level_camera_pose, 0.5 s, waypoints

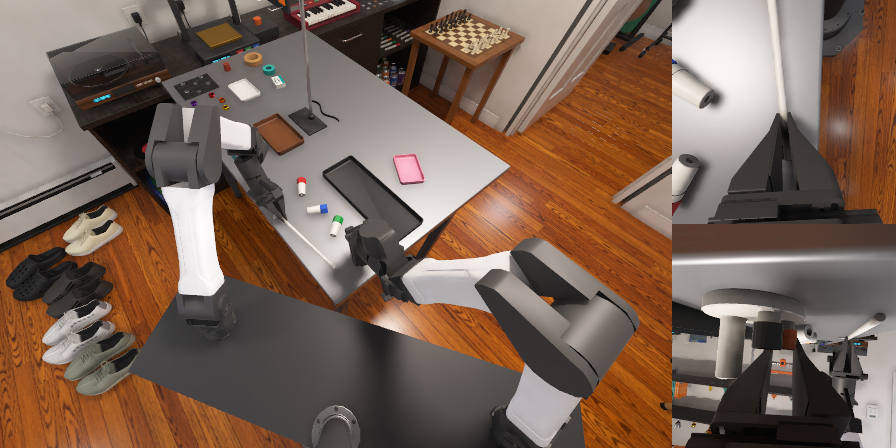R 51 657 330, -36 54 76, -91 -1 -42, 19. L -152 677 429, 28 92 -27, -72 1 -70, 7. Camera 691, 0 86 52, 100 0 0
R513664332464554576409499458019 L462669357528592473428501430007

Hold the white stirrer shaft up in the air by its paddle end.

R513664332464554576409499458034 L463669357529592473428502430002
